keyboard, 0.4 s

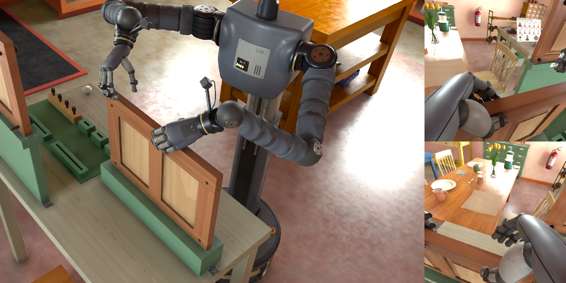R -187 765 1093, 34 86 -38, -71 -3 -71, 51, tips 15 14 124, 21 79 125, 4 80 125, -13 80 122, -28 82 110. L -65 814 968, -49 70 52, 76 6 64, 18, tips 17 -31 124, 22 -65 126, 5 -64 125, -13 -62 122, -26 -60 109. Base. Camera 1194, 6 65 76, 100 -10 0

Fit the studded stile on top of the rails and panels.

R> a1 z7 thumb 0 -5 0 index 1 7 1 middle 0 4 0 ring 0 -4 -1 little 1 -2 0 L> x15
